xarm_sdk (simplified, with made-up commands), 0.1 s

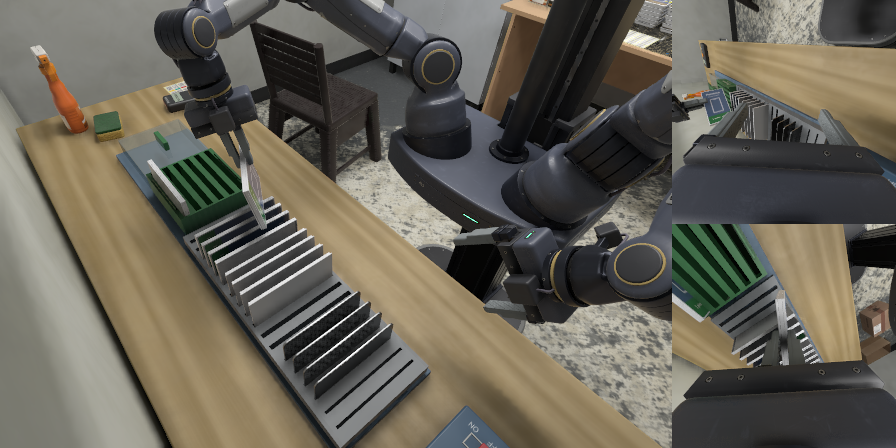R 523 -243 992, -13 22 -97, -88 41 22, 10. L 388 191 978, 0 -70 -71, 0 71 -70, 103. Base. Camera 777 316 1449, -45 -52 -73, -77 64 2
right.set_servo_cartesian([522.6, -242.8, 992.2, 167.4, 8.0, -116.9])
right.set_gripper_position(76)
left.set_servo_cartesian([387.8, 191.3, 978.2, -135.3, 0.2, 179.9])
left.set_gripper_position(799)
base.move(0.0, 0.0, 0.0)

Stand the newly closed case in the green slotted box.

right.set_servo_cartesian([547.6, -292.3, 997.6, 172.4, 6.0, -107.8])
right.set_gripper_position(50)
left.set_servo_cartesian([387.8, 191.4, 978.1, -135.3, 0.2, 179.8])
base.move(0.0, -0.1, 0.0)
